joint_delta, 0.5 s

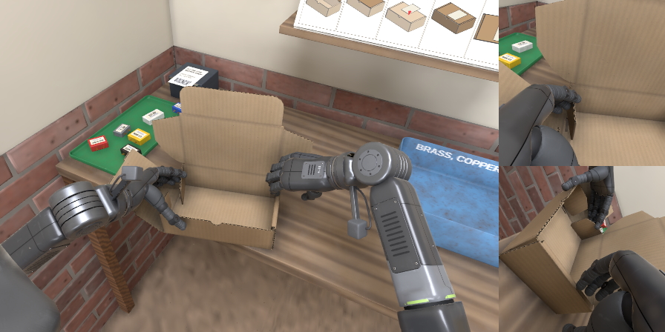R joints 76 28 -47 74 93 -73 -77, 628 -87 83, 41 21 -88, -23 97 13, 44, tips 15 17 125, 20 76 126, 4 76 125, -13 77 122, -28 79 109. L joints 37 31 -29 127 16 -79 90, 539 124 60, 40 -59 -70, -85 -52 -6, 96, tips 15 19 120, 24 -111 122, 3 -113 122, -12 -113 119, -28 -110 98. Torso joints 180. Base. Camera 124 -168 614, 69 24 -68, 37 -93 4

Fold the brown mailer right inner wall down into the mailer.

R499498491497489498501501t500500500i504499501m500500500r500500500l500500500 L551489516508546440496500t501501499i477497494m517512501r500497498l500497498 B500500500
